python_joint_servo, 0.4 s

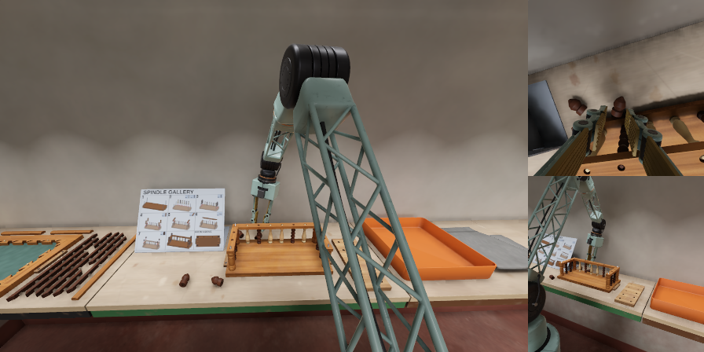R joints 10 35 97 13 53 24, 791 -75 934, -4 19 -98, -67 -73 -11, 37. Torso joints 11. Base. Head -21 20. Camera 67 177 1482, 88 -34 -34, -36 -93 0
arm.servo_j([0.175, 0.606, 1.698, 0.222, 0.925, 0.416])
arm.gripper.move(0.037)
torso.move(0.011)
base.move(0.000, 0.000, 0.000)
head.move(-0.366, 0.349)

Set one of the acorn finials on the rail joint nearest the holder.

arm.servo_j([0.188, 0.615, 1.727, 0.271, 0.874, 0.531])
